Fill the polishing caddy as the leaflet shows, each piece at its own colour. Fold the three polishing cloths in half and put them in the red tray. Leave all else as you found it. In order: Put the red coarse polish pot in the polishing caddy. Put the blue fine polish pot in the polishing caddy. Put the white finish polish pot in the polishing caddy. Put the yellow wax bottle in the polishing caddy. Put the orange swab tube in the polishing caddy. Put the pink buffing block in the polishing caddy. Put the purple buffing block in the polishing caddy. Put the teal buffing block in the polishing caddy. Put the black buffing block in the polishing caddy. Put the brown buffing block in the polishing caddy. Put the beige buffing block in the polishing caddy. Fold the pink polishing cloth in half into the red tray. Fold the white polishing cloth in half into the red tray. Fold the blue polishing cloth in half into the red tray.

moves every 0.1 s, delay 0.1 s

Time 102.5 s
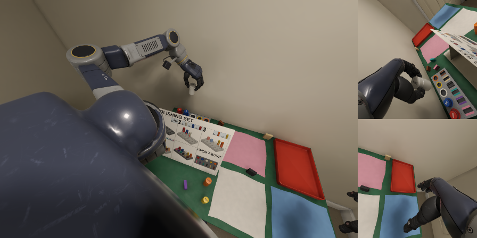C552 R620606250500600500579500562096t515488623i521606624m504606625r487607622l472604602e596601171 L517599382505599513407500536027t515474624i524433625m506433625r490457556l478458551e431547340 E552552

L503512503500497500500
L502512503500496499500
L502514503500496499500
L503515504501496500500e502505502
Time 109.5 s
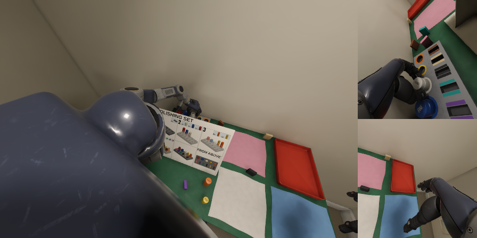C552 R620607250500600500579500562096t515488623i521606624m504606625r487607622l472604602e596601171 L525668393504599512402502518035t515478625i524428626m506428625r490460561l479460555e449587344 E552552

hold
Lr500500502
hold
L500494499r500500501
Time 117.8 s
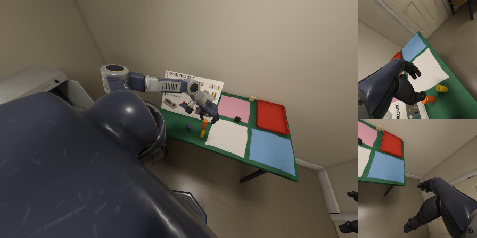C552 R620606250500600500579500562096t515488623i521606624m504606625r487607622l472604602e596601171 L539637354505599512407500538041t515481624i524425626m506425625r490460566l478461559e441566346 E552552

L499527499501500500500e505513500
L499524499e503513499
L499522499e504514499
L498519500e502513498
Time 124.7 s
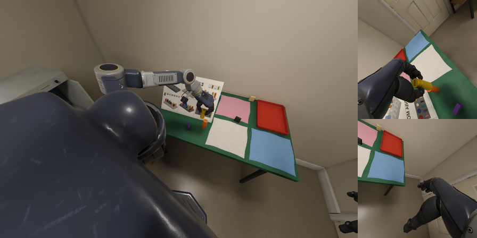C552 R620606250500600500579500562096t515488623i521606624m504606625r487607622l472604602e596601171 L534626365505599513407500538019t515472624i525438626m506438625r490457556l478458551e437562345 E552552

L496472507e499488500
L496473506e499487499
L496474506t503487497m499505498e500489500
L497475506e501488500
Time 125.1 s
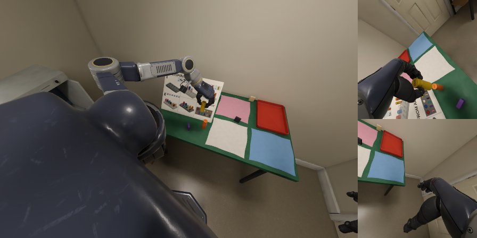C552 R620607250500600500579500562096t515488623i521606624m504606625r487607622l472604602e596602171 L533615368505599513407500538019t515472624i525438626m506438625r490457556l478458551e437557344 E552552

L497477506e501488500
L497478504
L498479504
L497482504
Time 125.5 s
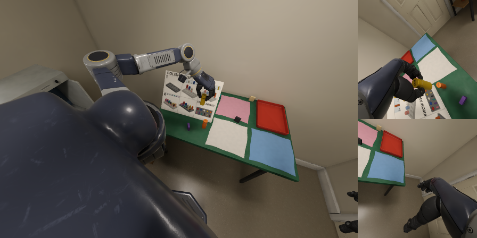C552 R620606250500600500579500562096t515488623i521606624m504606625r487607622l472604602e596601171 L532605371505599513407500537019t515472624i525438626m506438625r490457556l478458551e437552344 E552552

L497483504
L498484503
L498485503e502491500
L498485503
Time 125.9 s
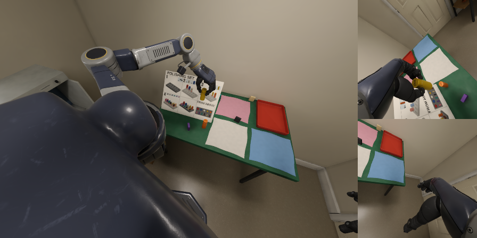C552 R620606250500600500579500562096t515488623i521606624m504606625r487607622l472604602e596601171 L531598373505599513407500538019t515472624i525438626m506438625r490457556l478458551e437550344 E552552

L498488502
hold
hold
Lt501488497
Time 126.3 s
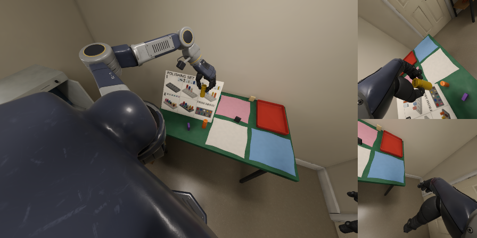C552 R620606250500600500579500562096t515488623i521606624m504606625r487607622l472604602e596601171 L530595374505599513407500538019t515472624i525438626m506438625r490457556l478458551e437548344 E552552

hold
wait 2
L500499498
hold
hold
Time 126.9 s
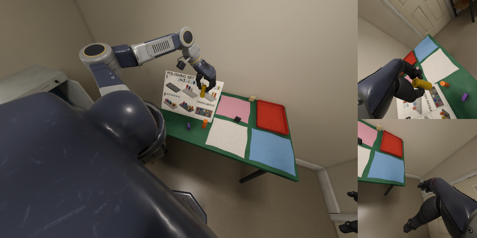C552 R620606250500600500579500562096t515488623i521606624m504606625r487607622l472604602e596601171 L531595374505599513407500538019t515472624i525438626m506438625r490457556l478458551e437548344 E552552

hold
B502502500
B507507500
B514514500
B521521500
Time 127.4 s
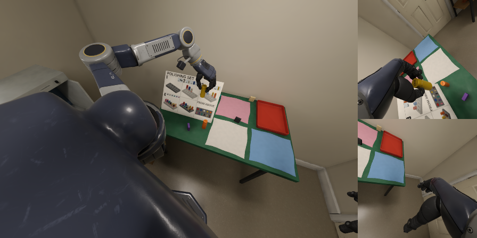C552 R620606251500600500579500562096t515488623i521606624m504606625r487607622l472604602e596601174 L531594374505599513407500538019t515472624i525438626m506438625r490457556l478458551e438548347 E552552

B527527500
B533533500
B539538500
B543542500
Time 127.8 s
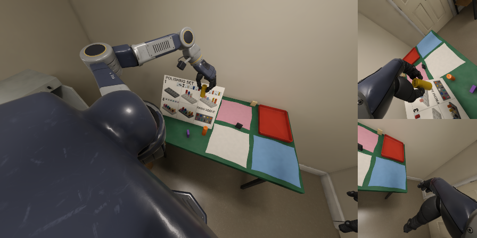C552 R620606251500600500579500562096t515488623i521606624m504606625r487607622l472604602e596601172 L531595374505599513407500537019t515472624i525438626m506438625r490457556l478458551e438548345 E552552

B545545500
B546547500
Lt500488497i498509497 B547547500
B547546500
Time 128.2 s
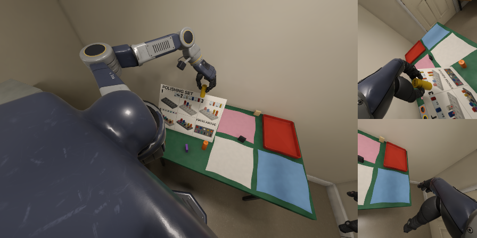C552 R620607251500600500579500562096t515488623i521606624m504606625r487607622l472604602e596601171 L531595374505599513407500538019t515472624i525438626m506438625r490457556l478458551e437548344 E552552

B545545500
B542542500
B538538500
B533533500
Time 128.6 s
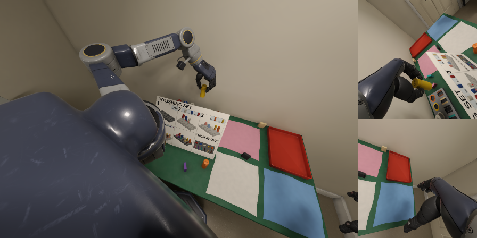C552 R620606250500600500579500562096t515488623i521606624m504606625r487607622l472604602e596601170 L531595373505599513407500538019t514472624i524439626m506438625r490457556l478458551e437548343 E552552

B527527499
B521520500
B514514500
B506507500
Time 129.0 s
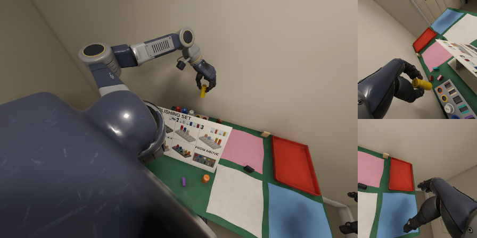C553 R620606250500600500579500562096t515488623i521606624m504606625r487607622l472604602e596601170 L530595373505599513407500538019t514472624i524439626m506438625r490457556l478458551e437547343 E552552

hold
hold
hold
hold
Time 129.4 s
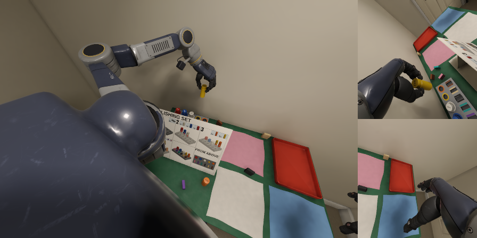C552 R620606250500600500579500562096t515488623i521606624m504606625r487607622l472604602e596601170 L530595373505599513407500538019t514472624i524439626m506438625r490457556l478458551e437547344 E552552

hold
hold
hold
hold
